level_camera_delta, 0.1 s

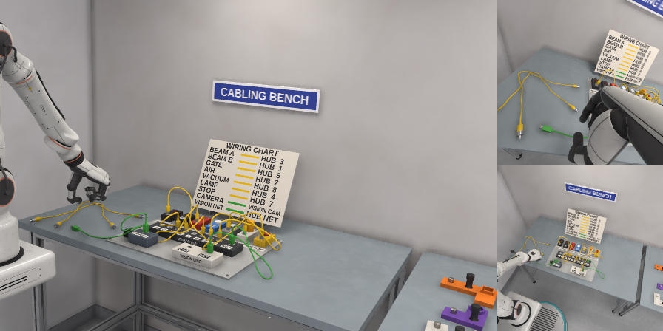R -543 543 1627, -22 97 11, 71 8 70, 12, tips 24 43 154, 25 91 156, 9 61 106, -14 57 94, -30 56 85. Base. Camera 671, 1 22 97, 100 -6 0

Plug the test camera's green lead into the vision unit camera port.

R489502520511491506500t500499500i500500500m500500500r500500500l500500500 B500500500
